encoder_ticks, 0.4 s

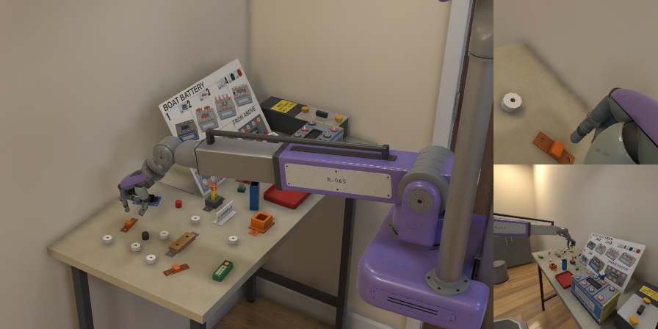R joints -1 83 198 2 -45 -4, 834 32 58, 0 0 -100, 100 6 0, 12, tips 15 26 121, 15 69 123, 6 37 87, -9 31 78, -19 32 70. Torso joints 697. Base. Camera -220 1504 1245, 37 -78 -50, -90 -44 0
2038,2988,198,2072,1531,2006,12,15,26,121,15,69,123,6,37,87,-9,31,78,-19,32,70,697,0,0,2048

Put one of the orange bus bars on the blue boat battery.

2036,2979,211,2071,1539,2009,12,15,26,121,15,69,123,6,37,87,-9,31,78,-18,33,71,697,0,0,2048
